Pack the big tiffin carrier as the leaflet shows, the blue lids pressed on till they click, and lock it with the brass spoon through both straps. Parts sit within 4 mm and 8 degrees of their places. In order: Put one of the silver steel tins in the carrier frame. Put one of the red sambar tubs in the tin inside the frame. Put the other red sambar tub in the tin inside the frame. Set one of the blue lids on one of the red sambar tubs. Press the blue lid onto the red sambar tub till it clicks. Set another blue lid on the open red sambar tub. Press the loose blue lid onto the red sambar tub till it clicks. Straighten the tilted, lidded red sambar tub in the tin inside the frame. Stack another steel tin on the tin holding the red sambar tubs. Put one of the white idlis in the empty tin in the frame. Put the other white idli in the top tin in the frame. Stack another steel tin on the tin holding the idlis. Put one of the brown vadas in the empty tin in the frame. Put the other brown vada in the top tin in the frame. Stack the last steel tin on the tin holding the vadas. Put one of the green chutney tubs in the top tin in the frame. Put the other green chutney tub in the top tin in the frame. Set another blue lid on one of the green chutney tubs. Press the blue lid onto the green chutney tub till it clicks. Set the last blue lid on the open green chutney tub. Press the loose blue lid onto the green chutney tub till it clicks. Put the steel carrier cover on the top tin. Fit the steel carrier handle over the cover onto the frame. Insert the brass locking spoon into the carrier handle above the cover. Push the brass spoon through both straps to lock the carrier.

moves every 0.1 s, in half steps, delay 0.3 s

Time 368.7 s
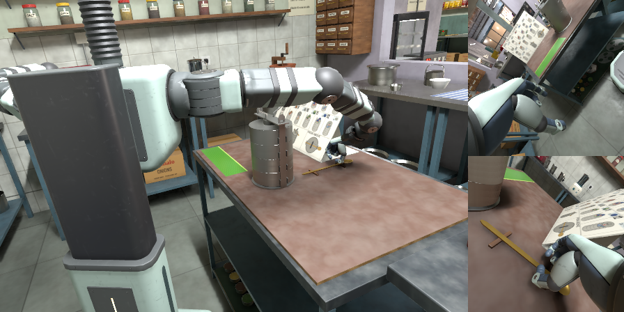C523 R578618495479598497464495593011t514522591i514556592m505536562r492534555e550536434 L361576531501600500403501475039t513496605i512425605m505463562r492466555e307519468

R496498499500500500500
Rt500502500i500498500
Rt500505500i500495500
hold
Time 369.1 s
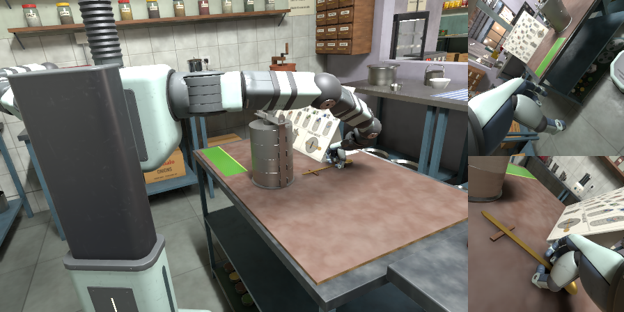C523 R578622495479598497464495593011t514522591i514556592m505536562r492534555e549540436 L361576531501600499403501475039t513496605i512425605m505463562r492466555e307519468

Ri501495500
Ri501495500
Rt500501500i501495500
Rt500502500i500495500
